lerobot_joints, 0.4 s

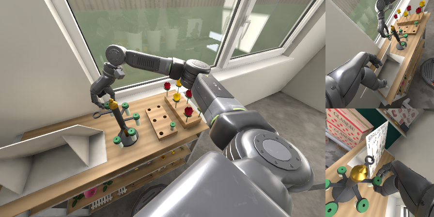R joints 87 31 -77 82 107 -69 -31, 504 -45 231, -3 3 -100, 17 98 2, 25, tips 16 26 125, 24 67 126, 6 65 124, -10 43 56, -22 42 51. L joints 108 80 -62 117 117 -91 2, 313 299 402, 0 0 -100, -71 71 0, 46, tips 15 -16 124, 24 -77 125, 6 -78 125, -10 -40 66, -21 -39 59. Torso joints 373. Base. Head -35 47. Camera 58 -45 586, 56 -40 -73, -58 -82 0
{"right_j1.pos": 87.5, "right_j2.pos": 30.8, "right_j3.pos": -76.8, "right_j4.pos": 82.1, "right_j5.pos": 106.6, "right_j6.pos": -68.7, "right_j7.pos": -30.6, "right_grip.pos": 26, "right_thumb_x.pos": 15.7, "right_thumb_y.pos": 25.8, "right_thumb_z.pos": 125.0, "right_index_x.pos": 23.6, "right_index_y.pos": 67.5, "right_index_z.pos": 125.7, "right_middle_x.pos": 6.5, "right_middle_y.pos": 64.8, "right_middle_z.pos": 123.9, "right_ring_x.pos": -10.1, "right_ring_y.pos": 43.2, "right_ring_z.pos": 56.2, "right_little_x.pos": -21.5, "right_little_y.pos": 41.7, "right_little_z.pos": 51.1, "left_j1.pos": 108.1, "left_j2.pos": 80.1, "left_j3.pos": -62.2, "left_j4.pos": 117.1, "left_j5.pos": 116.5, "left_j6.pos": -90.6, "left_j7.pos": 2.1, "left_grip.pos": 48, "left_thumb_x.pos": 14.7, "left_thumb_y.pos": -15.9, "left_thumb_z.pos": 124.3, "left_index_x.pos": 23.8, "left_index_y.pos": -77.2, "left_index_z.pos": 125.3, "left_middle_x.pos": 6.4, "left_middle_y.pos": -77.5, "left_middle_z.pos": 124.8, "left_ring_x.pos": -9.5, "left_ring_y.pos": -40.1, "left_ring_z.pos": 66.0, "left_little_x.pos": -21.3, "left_little_y.pos": -39.5, "left_little_z.pos": 59.1, "t1.pos": 373.1, "forward.pos": 0.0, "left.pos": 0.0, "turn_left.pos": 0.0, "pan.pos": -35.3, "tilt.pos": 46.5}

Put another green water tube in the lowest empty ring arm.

{"right_j1.pos": 87.5, "right_j2.pos": 30.8, "right_j3.pos": -76.9, "right_j4.pos": 82.2, "right_j5.pos": 106.5, "right_j6.pos": -68.7, "right_j7.pos": -30.5, "right_grip.pos": 45, "right_thumb_x.pos": 15.6, "right_thumb_y.pos": 18.6, "right_thumb_z.pos": 125.0, "right_index_x.pos": 23.6, "right_index_y.pos": 75.6, "right_index_z.pos": 125.8, "right_middle_x.pos": 6.4, "right_middle_y.pos": 79.5, "right_middle_z.pos": 125.3, "right_ring_x.pos": -10.1, "right_ring_y.pos": 41.5, "right_ring_z.pos": 60.9, "right_little_x.pos": -21.1, "right_little_y.pos": 40.1, "right_little_z.pos": 55.7, "left_j1.pos": 108.1, "left_j2.pos": 80.1, "left_j3.pos": -62.2, "left_j4.pos": 117.1, "left_j5.pos": 116.5, "left_j6.pos": -90.6, "left_j7.pos": 2.1, "left_grip.pos": 49, "left_thumb_x.pos": 14.8, "left_thumb_y.pos": -15.7, "left_thumb_z.pos": 124.5, "left_index_x.pos": 23.8, "left_index_y.pos": -77.0, "left_index_z.pos": 125.3, "left_middle_x.pos": 6.4, "left_middle_y.pos": -77.4, "left_middle_z.pos": 124.9, "left_ring_x.pos": -9.5, "left_ring_y.pos": -40.1, "left_ring_z.pos": 65.9, "left_little_x.pos": -21.1, "left_little_y.pos": -39.5, "left_little_z.pos": 59.1, "t1.pos": 373.0, "forward.pos": 0.0, "left.pos": 0.0, "turn_left.pos": 0.0, "pan.pos": -35.3, "tilt.pos": 46.5}
